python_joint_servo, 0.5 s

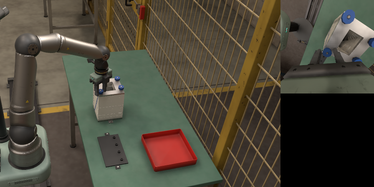R joints -72 13 -52 109 11 63 74, 424 197 200, 0 0 -100, 85 53 0, 42. Torso joints 485. Base. Camera 104 -1162 1281, 29 74 -61, 95 -30 10
arm.servo_j([-1.262, 0.228, -0.900, 1.898, 0.200, 1.108, 1.293])
arm.gripper.move(0.042)
torso.move(0.485)
base.move(0.000, 0.000, 0.000)

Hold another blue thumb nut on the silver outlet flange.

arm.servo_j([-1.263, 0.211, -0.898, 1.843, 0.179, 1.170, 1.297])
